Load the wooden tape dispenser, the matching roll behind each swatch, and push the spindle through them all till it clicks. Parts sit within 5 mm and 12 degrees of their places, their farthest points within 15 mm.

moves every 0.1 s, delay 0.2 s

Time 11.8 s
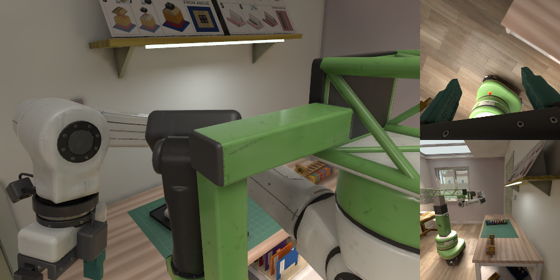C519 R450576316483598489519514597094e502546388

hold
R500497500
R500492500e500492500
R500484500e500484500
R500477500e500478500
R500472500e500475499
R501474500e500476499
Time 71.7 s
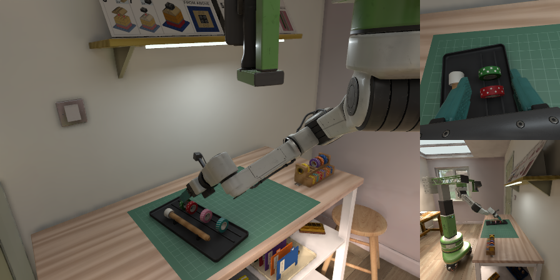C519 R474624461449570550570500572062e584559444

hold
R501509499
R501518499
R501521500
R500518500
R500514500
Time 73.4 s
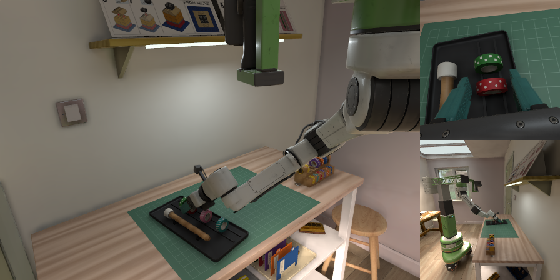C519 R474635461448569550570500572056e583566440

hold
hold
R500492500
R500479500
R504465503
R511457506
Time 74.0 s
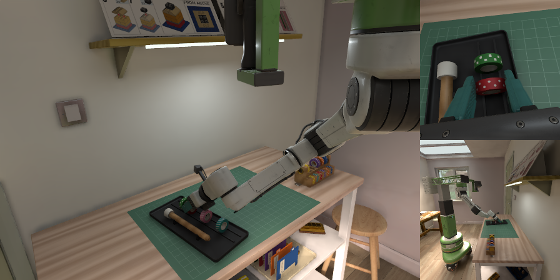C519 R474635461448570550569500572045e583566441

R520460511500503500500
R526473515500507500500
R530486517500512500500
R532493518500516500500
R537495520500519500500
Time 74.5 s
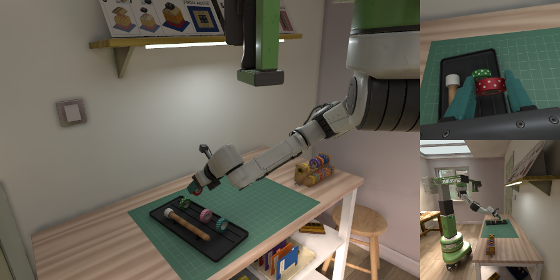C519 R481617465450570552573500569045e591554445

R543497524500520500500
R549497527500520500500
R551497527500519500500
R552497527500519499500
R551498527500519499500
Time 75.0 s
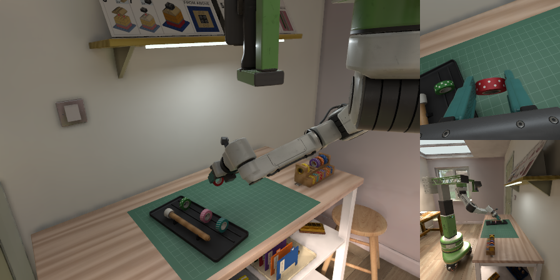C519 R503614475469570565591501542045e603555441

R551498527500519500500
R552497527500519500500
R552497526500520500500
R551497526500520499500
R551498525500519500500
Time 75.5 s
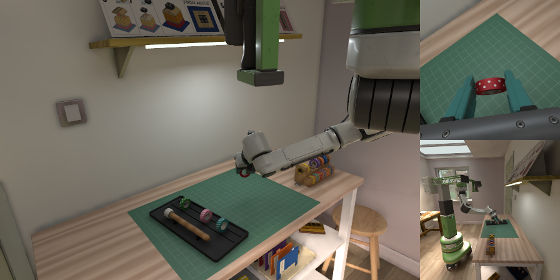C519 R530613488493570571600501509045e616554435

R552497526500519500500
R552497525500519500500
R551497525500519499500
R551498524500519499500
R551497524500519500500
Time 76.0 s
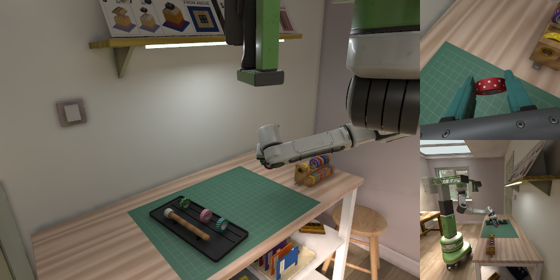C519 R558612501518570569597501474045e625554430

R551497524500519500500
R551497524500519500500
R546497521500519500500
R540498517500519500500
R534499514500518499500
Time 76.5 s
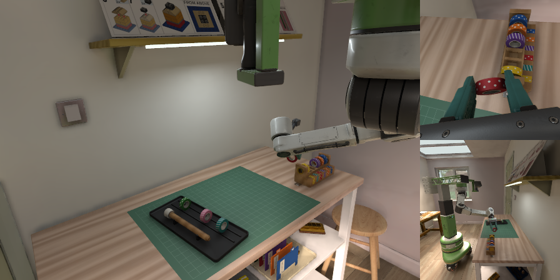C519 R585611512540570558582500443045e628553428

R530500513500516499500
R527502512501511500500
R524507512
R518508509
R508505505
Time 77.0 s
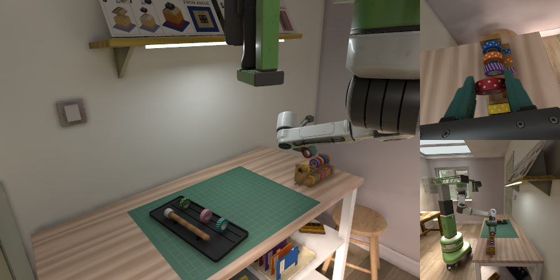C519 R603611520556570544562500422045e625554430

R501501501
hold
hold
R500509499499500499500
R500519498
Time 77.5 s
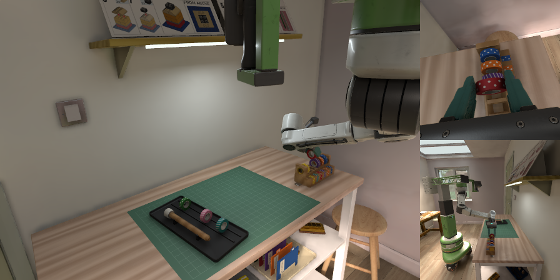C519 R608613522556570544562501421045e626554429

R499524498
R500521499e494507500
R499517499
R500512500
R500509500
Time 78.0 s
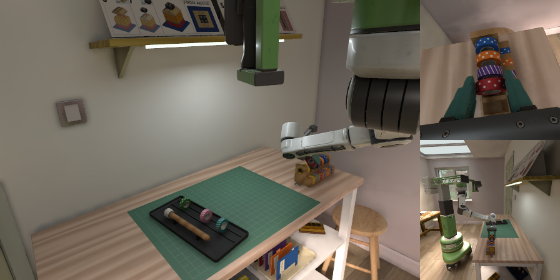C519 R608622521557570544562499421045e623558429

R500507500
R499505499
hold
hold
hold
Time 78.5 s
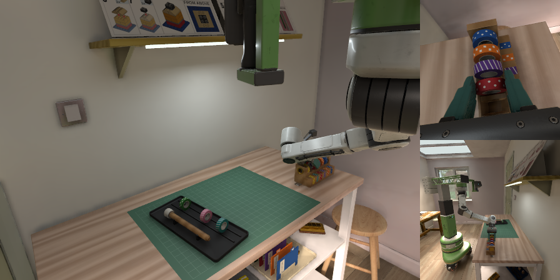C519 R608627521556570544562500421045e621560429

hold
hold
hold
hold
R499500499500500500517
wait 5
R501492500
R501479500
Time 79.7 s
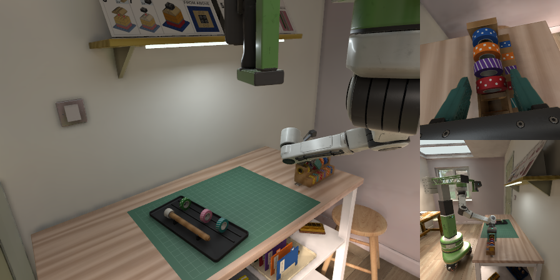C519 R607627521556570544562500421062e621560429

R495469495
R484468486500498500500
R477476481500494500500
R476487482499487500500
R474496481499483500500e515495492
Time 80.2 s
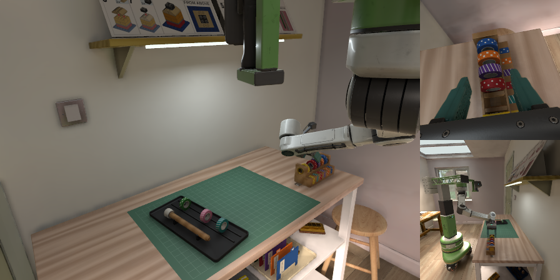C519 R604616519556570545563500422062e625556429

R468500475499481500500e514496492
R462502470499481500500
R459502468499481500500
R459502467499481500500
R459502467499481500500
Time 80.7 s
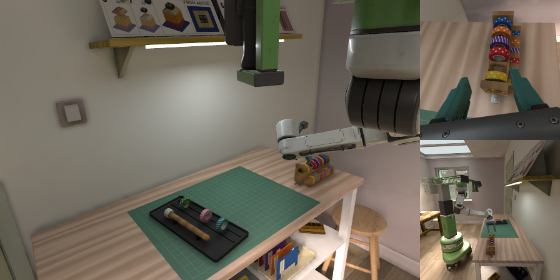C519 R588613507541571558582499443062e632555425

R459503467499481500500
R458503466499481501500
R458502466499481501500
R458502466500481500500
R458502466500481500500
